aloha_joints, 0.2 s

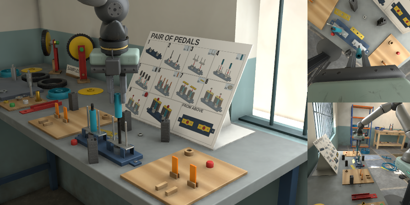R joints 57 32 30 102 -10 48 -70, 485 -272 919, 10 10 -99, 71 -71 0, 17. Torso joints 483. Camera -54 -1015 1196, 63 71 -30, 75 -67 -1
[1.002, 0.563, 0.519, 1.774, -0.171, 0.843, -1.227, 0.15, 0.483]

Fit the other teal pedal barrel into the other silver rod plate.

[0.987, 0.602, 0.501, 1.789, -0.190, 0.791, -1.218, 0.00, 0.483]
